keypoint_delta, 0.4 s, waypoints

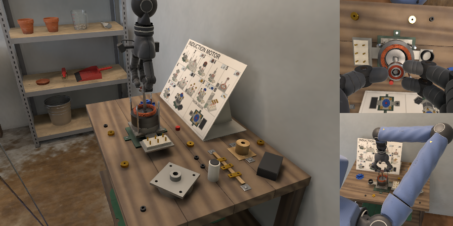R -88 352 842, -5 100 -2, -39 0 92, 21, tips 0 -24 159, 15 19 160, -15 20 161. Base. Camera 542, 0 47 88, 100 0 0

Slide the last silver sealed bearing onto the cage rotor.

R499510500495500513506500486t500506497i500497498m500495498
